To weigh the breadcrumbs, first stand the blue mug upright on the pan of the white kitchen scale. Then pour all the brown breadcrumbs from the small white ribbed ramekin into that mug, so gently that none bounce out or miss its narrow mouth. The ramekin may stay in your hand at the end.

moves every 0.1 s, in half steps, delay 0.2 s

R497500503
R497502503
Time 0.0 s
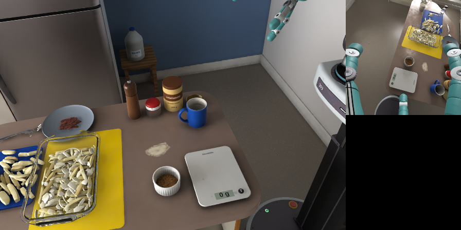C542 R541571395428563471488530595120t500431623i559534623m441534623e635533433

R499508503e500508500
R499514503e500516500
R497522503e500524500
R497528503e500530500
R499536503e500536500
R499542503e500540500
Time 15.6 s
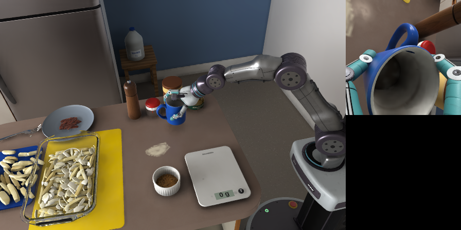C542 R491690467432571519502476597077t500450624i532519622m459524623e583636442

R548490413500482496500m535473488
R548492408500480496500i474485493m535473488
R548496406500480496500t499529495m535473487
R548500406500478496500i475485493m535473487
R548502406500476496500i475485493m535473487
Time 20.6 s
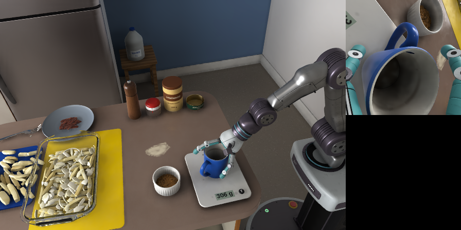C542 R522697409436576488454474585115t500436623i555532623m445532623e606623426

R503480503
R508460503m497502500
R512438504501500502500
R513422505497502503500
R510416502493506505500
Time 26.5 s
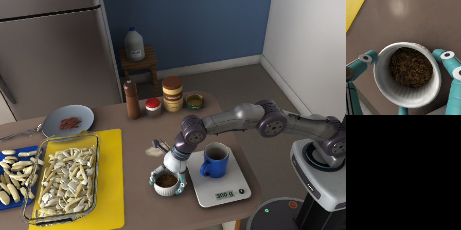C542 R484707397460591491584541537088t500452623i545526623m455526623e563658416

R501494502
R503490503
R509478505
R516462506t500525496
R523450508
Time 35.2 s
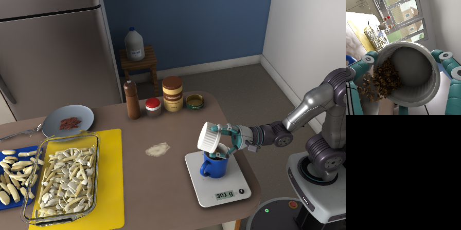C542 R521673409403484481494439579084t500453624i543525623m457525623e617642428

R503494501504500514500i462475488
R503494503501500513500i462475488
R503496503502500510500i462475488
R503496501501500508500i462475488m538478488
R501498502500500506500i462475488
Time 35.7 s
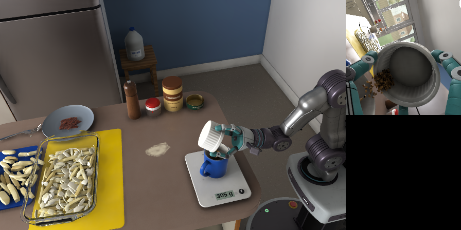C542 R523671409406473481503437578084t500453624i543525623m457525623e612642427

Ri462475488
R499498503i462475488
Ri462475488
Ri462475488
Ri462475488
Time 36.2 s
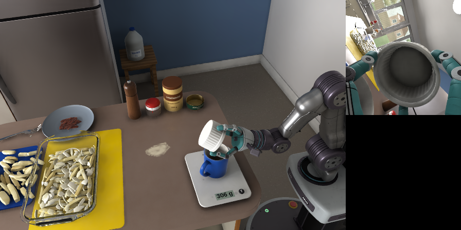C542 R523671409407470481505436577084t500453624i543525623m457525623e611643427

Ri462474488
Ri462474488
Ri462474488
R497496503499500492500i462474488
R495494504495498483500i462474488
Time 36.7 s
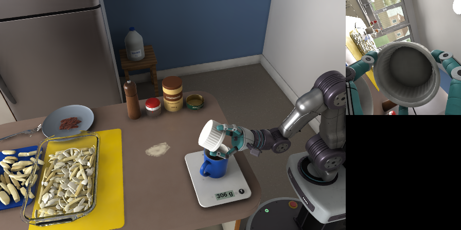C542 R523671408407470481505437577084t500453624i543525623m457525623e611643427

R492490508485498469500i462474488
R492488512476498458500i462474488
R497490519463500453500i462474488
R500494522449504452500i462474488
R500496526444510454500i462474488
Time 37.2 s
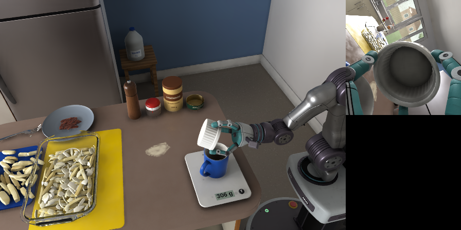C542 R521669410402492482489448585084t500453624i543525623m457525623e625641429

R500498530443514457500i462474488
R499498533443520457500i462474488
R498498536444524459500i462474488
R498498538444528460500i462474488
R498500538447532461500i462474488
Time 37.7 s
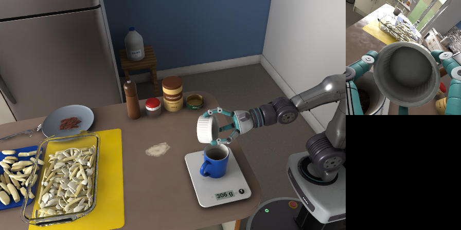C542 R521669416403523488487497599084t500453624i543525623m457525623e631641430

R499500539448536463500i462474488
R497502540449540465500i462474488
R498502542451542466500i463474488
R498500542454546467500i463474488
R498500542454548467500i463474488
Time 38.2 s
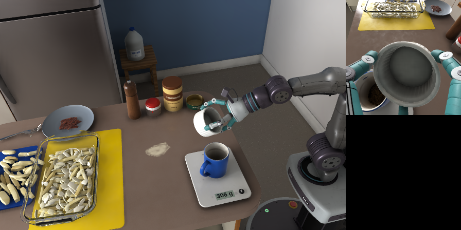C542 R520670425415552497524543587084t500453624i543525623m457525623e626641429

R497500545456550468500i463474488
R497500545460552471500i463474488
R497500540464550476500i463474488
R499500533474540480500i463474488
R499500524484526487500i463474488
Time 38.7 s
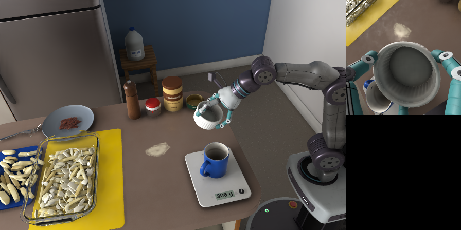C542 R520671437437578505573557538084t500453624i543525623m457525623e610643431

R499500513493514494500i463474488
R500500506497504499500i463474488
Ri463474488
Ri463474488
Ri463474488
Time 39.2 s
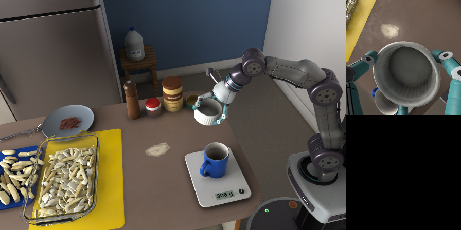C542 R520671441445583506582553519084t500453624i543525623m458525623e605644432

R501498502i463473488
Ri463473488
Ri463473488
Ri463473488
Ri463473488
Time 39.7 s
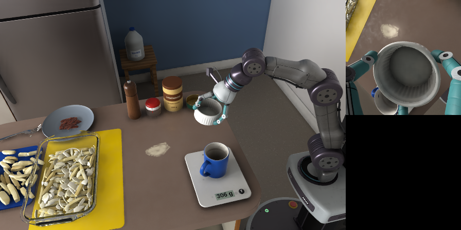C542 R520671441445583506582554519084t500453624i543525623m458525623e605644432

Ri463473488
Ri463473488
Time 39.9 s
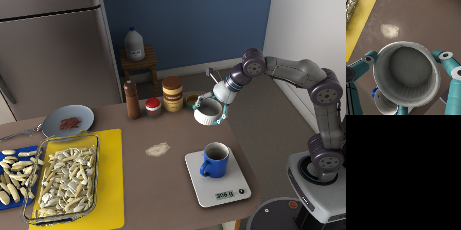C542 R520671441445583506582554519084t500453624i543525623m458525623e605644432

Ri463473488
Ri463473488
Ri463473488m538478489
Ri463473488
Ri463473488
Ri463473488
Ri463473488
Ri463473488
Ri463473488
Ri463473488
Ri463473488
Ri463473488
Ri463473488
Ri463473488
Ri463473488
Ri463473488
Ri463473488
Ri463473488
Ri463473488
Ri463473488
Ri463473488
Ri463473488
Ri463473488
Ri463473488
Ri463473488
Ri463473487m537478489
Ri463473487
Ri463473487
Ri463473488
Ri463473488
Ri463473487
Ri463473487
Ri463473487
Ri463473487
Ri463473487
Ri463473487
Ri463473487
Ri463473487
Ri463473487
Ri463473487
Ri463473487
Ri463473487
Ri463473487
Ri463472488
Rt500526496i463472488
Ri463472488
Ri463472488
Ri463472488
Ri463472488
Ri463472488
Ri463472488
Ri463472488
Ri463472488
Ri463472488
Ri463472488
Ri463472488
Ri463472487
Ri463472487
Ri463472487
Ri463472487
Ri463472487m537479490
Ri463472487
Ri463472487
Ri463472487
Ri463472487
Ri463472487
Ri463472487
Ri463472487
Ri463472487
Ri463472487
Ri463472487
Ri463472487
Ri463472487
Ri463472487
Ri463472487
Ri463472487
Ri463472487
Ri463472487m536479490
Ri463472487
Ri463472487
Ri463472487
Ri463472487
Ri463472487
Ri463472487
Ri463472487
Ri463472487
Ri463472487
Ri463472487
Ri463472487
Ri463472487
Ri463472487
Ri463472487
Ri463472487
Ri463472487
Ri463472487
Ri463472487
Ri463472487
Ri463472487
Ri463472487
Ri463472487
Ri463472487
Ri463472487
Ri463471487
Ri463471487
Ri463471487
Ri463471487
Ri463471487
Ri463471487
Ri463471487
Ri463471487
Ri463471487
Ri463471487
Ri463471487
Ri463471487
Ri463471487
Ri463471487
Ri463471487
Ri463471487
Ri463471487
Ri463471487
Ri463471487
Ri463471487
Ri463471487
Ri463471487
Ri463471487
Ri463471487m535479491
Ri463471487
Ri463471487
Ri463471487
Ri463471487
Ri463471487
Ri463471487
Ri463471487
Ri463471487
Ri463471487
Ri463471487
Ri463471487
Ri463471487
Ri463471487
Ri463471487
Ri463471487
Rt501527496i463471487
done
